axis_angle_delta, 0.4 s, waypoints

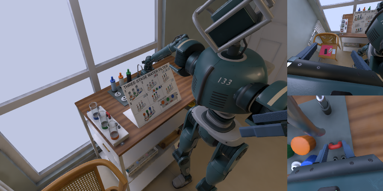R 15 -701 44, 4 -21 -98, -98 -18 0, 44. L 261 248 564, 42 -68 -60, -90 -22 -38, 110. Base. Camera 602 356 882, -36 -68 -64, -87 50 -4

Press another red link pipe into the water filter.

right position: 0.0 0.0 0.4; rotation: 0.28 -0.62 0.74 0.5; gripper: 3.4
left position: 0.0 0.0 0.1
base: 0.0 0.0 0.0
